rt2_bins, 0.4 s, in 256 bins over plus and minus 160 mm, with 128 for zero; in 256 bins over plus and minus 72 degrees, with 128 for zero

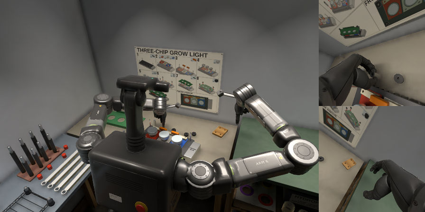R 539 -294 233, 0 0 -100, 100 -2 0, 66, tips 15 6 124, 24 87 126, 6 87 126, -10 40 66, -21 39 60. L 595 148 59, 0 0 -100, -88 -48 0, 11, tips 15 -30 124, 24 -57 125, 6 -57 125, -10 -40 59, -21 -40 54. Base. Camera -409 -324 896, 76 37 -54, 39 -92 -7

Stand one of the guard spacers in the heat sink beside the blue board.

0 128 128 128 128 128 128 80 128 128 128 128 128 128 128 128 128 128 128 128 128 128 128 104 69 156 128 128 128 255 128 128 128 128 128 128 128 128 128 128 127 127 128 127 127 128 128 128
